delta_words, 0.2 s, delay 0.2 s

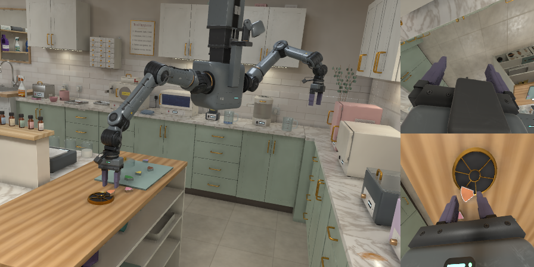R -348 566 1326, 0 100 -1, -98 0 19, 43. L 747 227 2045, 0 100 0, -70 0 -71, 94. Base. Camera 1506, 2 23 97, 100 -8 0

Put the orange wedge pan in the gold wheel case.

R left 1 down 8 tipaway 1 L right 0 B500500500
